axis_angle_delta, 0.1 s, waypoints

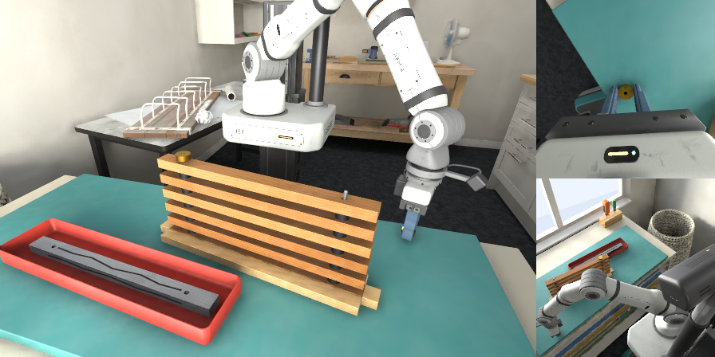R 436 473 37, 1 0 -100, 97 -25 1, 26. Base. Camera 1041 370 429, -84 -30 -45, -34 94 1

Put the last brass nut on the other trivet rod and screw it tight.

position: 0.0 0.0 0.8; rotation: 0.06 -0.07 -1.00 0.5; gripper: 0.0
